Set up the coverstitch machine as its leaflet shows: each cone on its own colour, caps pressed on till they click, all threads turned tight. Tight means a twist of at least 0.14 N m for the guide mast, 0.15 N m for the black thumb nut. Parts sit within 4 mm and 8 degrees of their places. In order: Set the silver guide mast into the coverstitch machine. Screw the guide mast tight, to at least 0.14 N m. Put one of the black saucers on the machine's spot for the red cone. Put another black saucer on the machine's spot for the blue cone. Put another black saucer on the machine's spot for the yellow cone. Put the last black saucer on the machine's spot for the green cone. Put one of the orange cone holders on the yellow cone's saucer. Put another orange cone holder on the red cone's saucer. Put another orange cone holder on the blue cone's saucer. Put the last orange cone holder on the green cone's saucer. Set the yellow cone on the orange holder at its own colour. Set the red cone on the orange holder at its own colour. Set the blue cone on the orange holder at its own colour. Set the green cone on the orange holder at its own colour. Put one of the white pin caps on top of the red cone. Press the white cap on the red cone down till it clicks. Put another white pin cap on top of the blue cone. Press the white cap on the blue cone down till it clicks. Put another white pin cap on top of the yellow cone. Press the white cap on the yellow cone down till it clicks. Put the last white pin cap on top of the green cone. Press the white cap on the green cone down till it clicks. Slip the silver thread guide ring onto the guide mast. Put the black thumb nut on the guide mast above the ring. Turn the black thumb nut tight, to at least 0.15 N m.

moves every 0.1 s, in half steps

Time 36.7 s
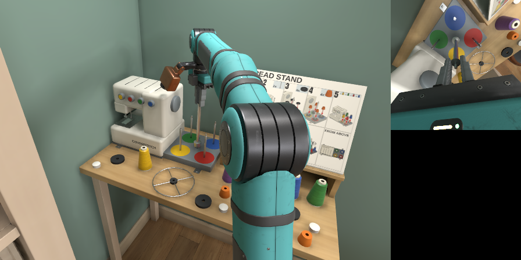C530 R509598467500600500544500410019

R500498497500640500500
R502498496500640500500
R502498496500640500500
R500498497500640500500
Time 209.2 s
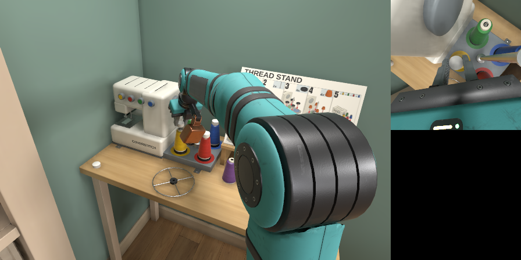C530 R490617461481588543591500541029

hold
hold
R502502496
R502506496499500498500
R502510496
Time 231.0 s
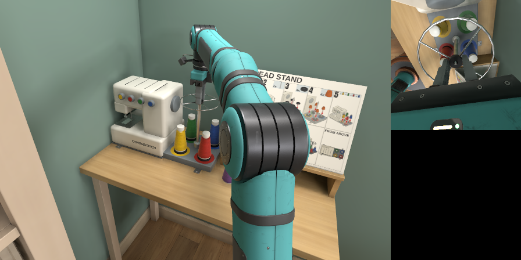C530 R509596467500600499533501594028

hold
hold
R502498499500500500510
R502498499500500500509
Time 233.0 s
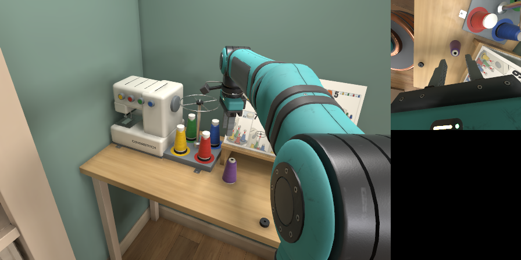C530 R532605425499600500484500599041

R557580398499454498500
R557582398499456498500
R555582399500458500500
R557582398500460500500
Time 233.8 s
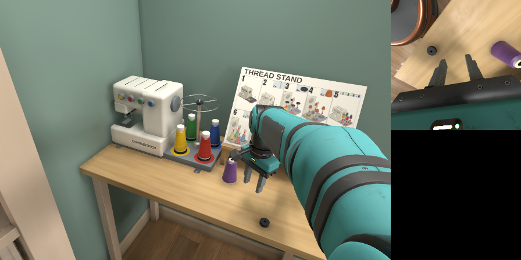C530 R552634391499600500440499580041

R555582402499472498500
R547576417499478498500
R534566436499484498500
R520542462
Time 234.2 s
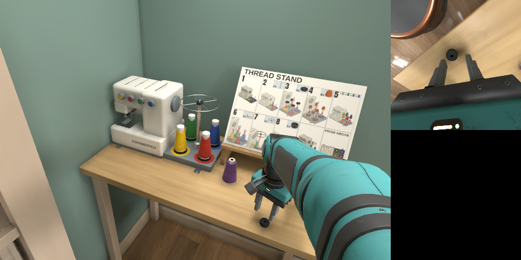C530 R559647377500600500430500572041

R510520481
hold
hold
hold
R502510499
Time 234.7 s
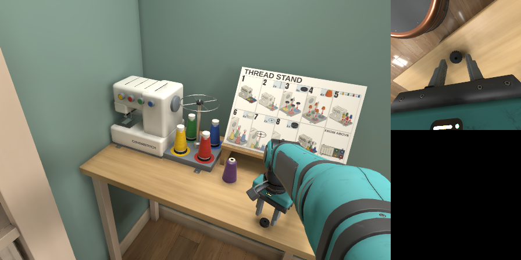C530 R560649376500600499430500571041

R502522499
R502530499
R502528499
hold
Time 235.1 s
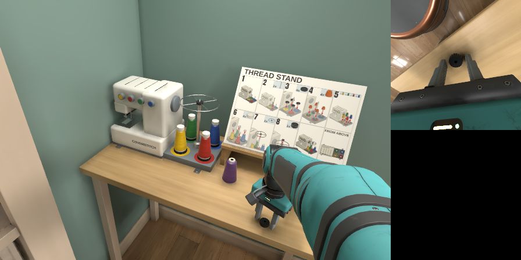C530 R560654376500600499430500571041

hold
hold
R500498497501500502460
hold
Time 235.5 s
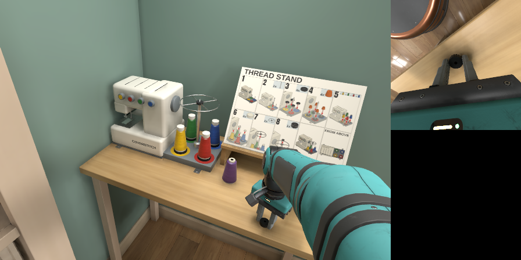C530 R560655376500600500430500571026

hold
R502498499
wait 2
R502478499
R498456504502498499500
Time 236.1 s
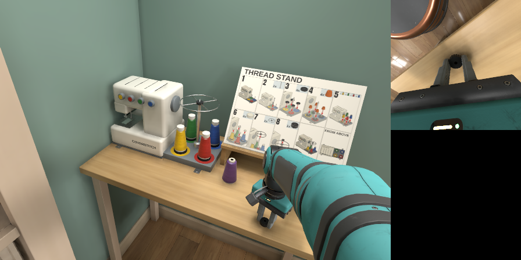C530 R560653376499600500430500571026

R487428522502494499500
R474412544500486500500
R461408568500480500500
R453410586498474501500
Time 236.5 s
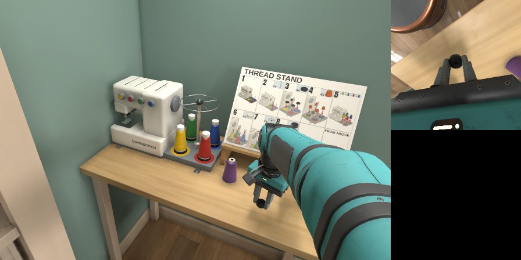C530 R556639384500600500424500565026

R447414594500470500500
R445414595500466500500
R445416595501464502500
R447416594501460502500
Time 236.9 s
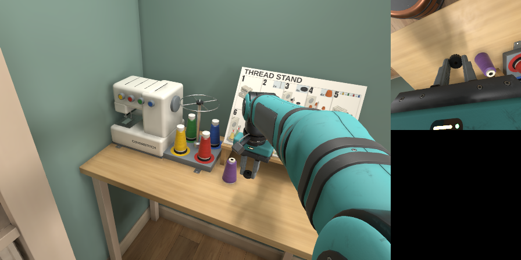C530 R546625401501600500413501549026

R448416596501458502500
R447416594501456502500
R447416594500454503500
R447418591500452503500
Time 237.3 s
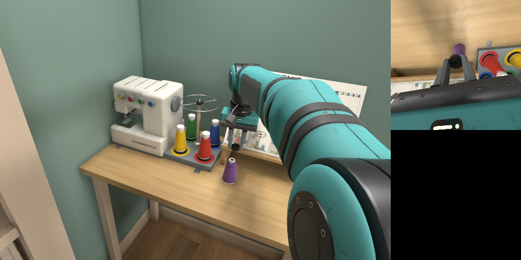C530 R537610418500600500403500524026

R448418593500452500500
R450418591500452500500
R448418593501454502500
R447416594501456502500
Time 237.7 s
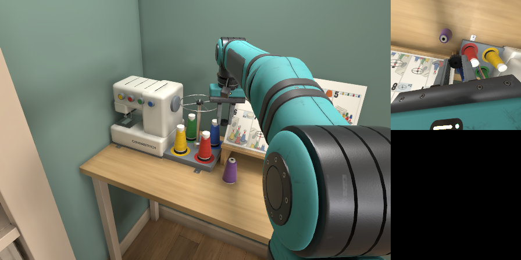C530 R528597434500600500400500495026

R447416594501458502500
R445416595500460500500
R445418595500462500500
R445426598500466500500
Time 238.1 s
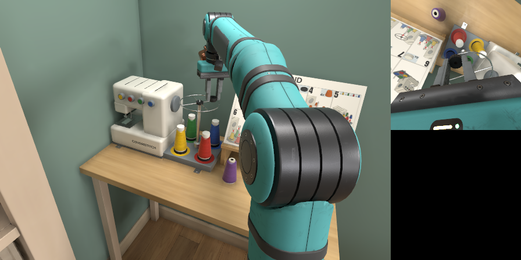C530 R518583451501600500404500472026

R445464598501468502500
R448506596501470502500
R459546572501478502500
R476562542500488500500
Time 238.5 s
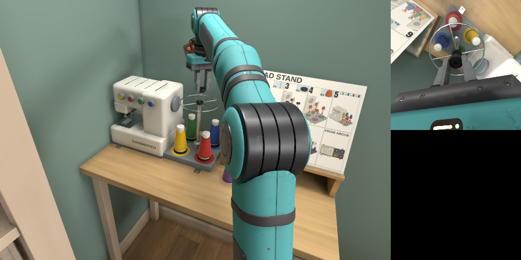C530 R509584466500600500410500457026

R492548515
hold
hold
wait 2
R500500497
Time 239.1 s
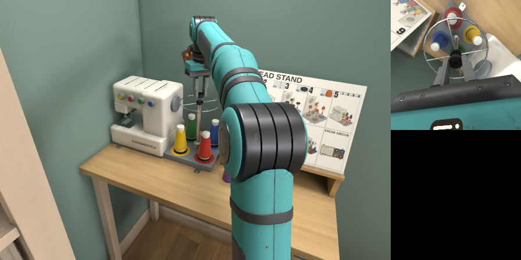C530 R508589467500600500410500456026

R500504497
R500510497
R502514496
R502516496
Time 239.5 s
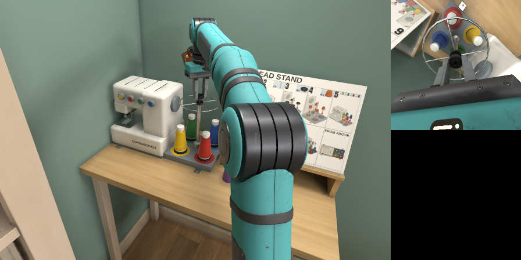C530 R508591467500600500410500456026

R502514496
R502508499
hold
hold
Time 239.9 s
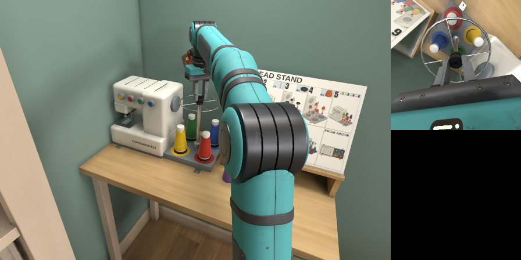C530 R509593467500600500410500456026

R502500499500544500500
R502500499500588500500
R502500499500622500500
R500500497500632500500
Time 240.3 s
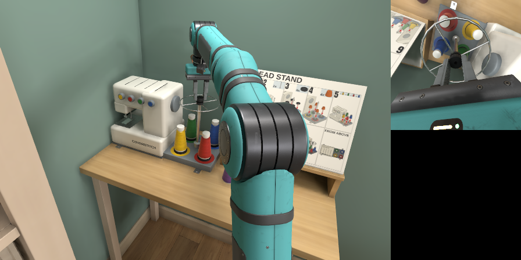C530 R509593467500600500400500494025

R500500497500636500500
R500500497500636500500
R500500497500636500500
R500500497500636500500
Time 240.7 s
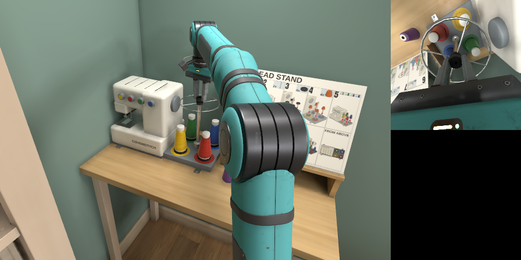C530 R509593467500600500426500567025

R500500497500636500500
R500500497500636500500
R500500497500636500500
R502500499500636500500
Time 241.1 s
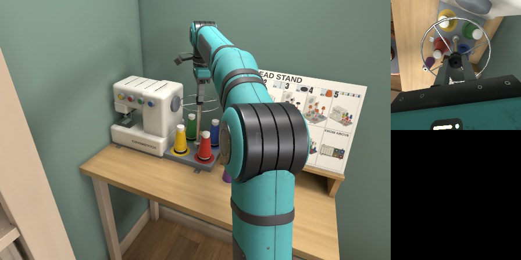C530 R509593467500600500497500600025

R502500499500636500500
R502500499500636500500
R500500497500636500500
R500500497500628500500
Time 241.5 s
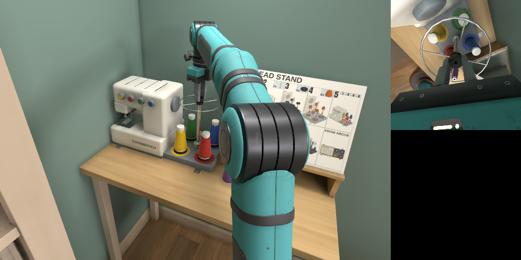C530 R509593467500600500570500572025

R502500499500592500500
hold
hold
hold
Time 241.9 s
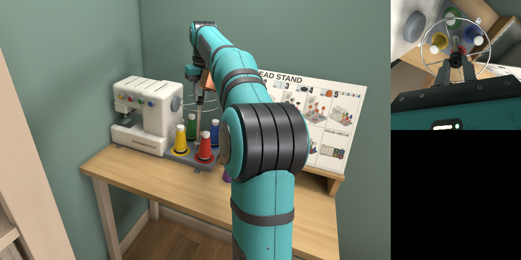C530 R509593467500600500592500539025

hold
R500500500500502500511
hold
R500498497
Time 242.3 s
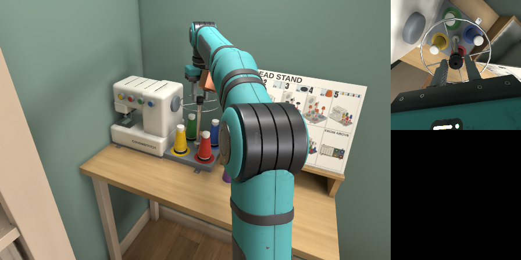C530 R509593467500600500592500538036

hold
R502494496501492502500
R500496497500452500500
R502498499500408500500
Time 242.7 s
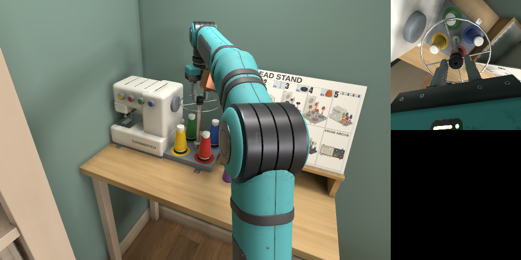C530 R509593467500600500589500545036

R500498497500376500500
R500498497500364500500
R502496496500360500500
R502496496500360500500
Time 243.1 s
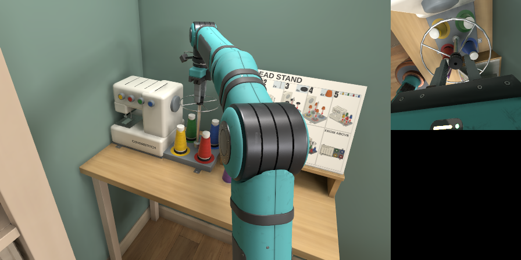C530 R508593467500600500533500594036

R500496497500360500500
R500496497501360502500
R500496497501360502500
R503496497501360502500
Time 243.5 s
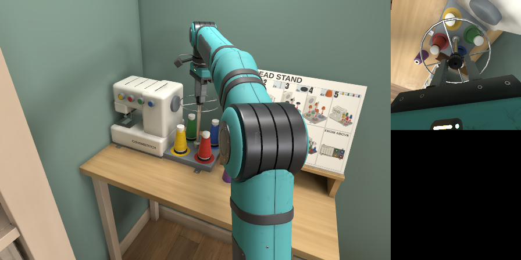C530 R508593467500600499452500588036

R503496497503360500500
R502498499503360500500
R500498497500360500500
R500498497500360500500
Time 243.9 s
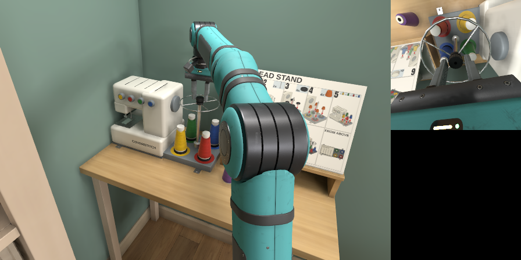C530 R509593467500600500403500524036

R500498497500360500500
R502496496501360502500
R502496496501360502500
R503496497501360502500
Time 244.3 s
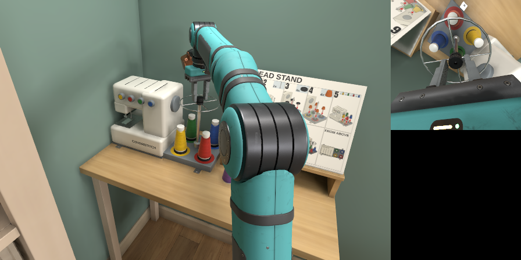C530 R508593467500600500417500444036

R502496499500360500500
R502496499500360500500
R500496497500360500500
R500498497498360501500
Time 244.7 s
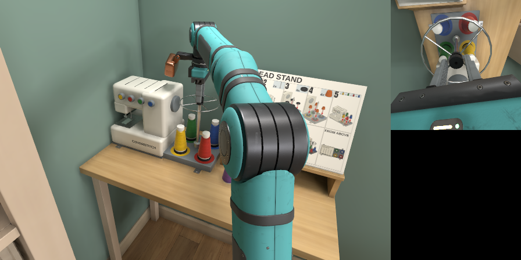C530 R508593467500600500486500401036

R502496496498360501500
R502498499500368500500
R502496499500406500500
R500496497500450500500
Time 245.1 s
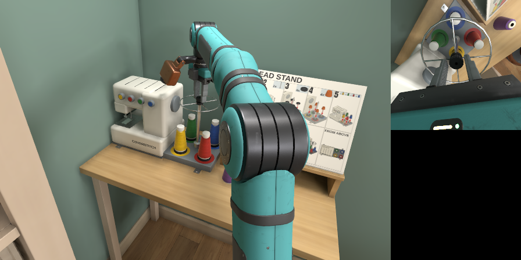C530 R509593467500600500559500419036

hold
hold
hold
R502496496500502500464
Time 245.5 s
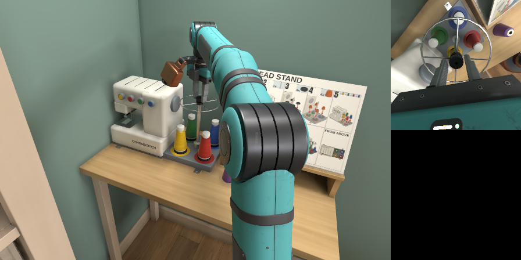C530 R508593467500600500565500424036

hold
hold
R502496499
R502496499500508500500
R502496499500546500500
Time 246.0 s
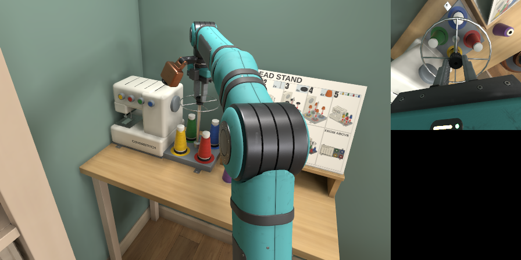C530 R509593467500600500564500423027

R502496499500590500500
R500496497500624500500
R500496497500636500500
R500496497500640500500
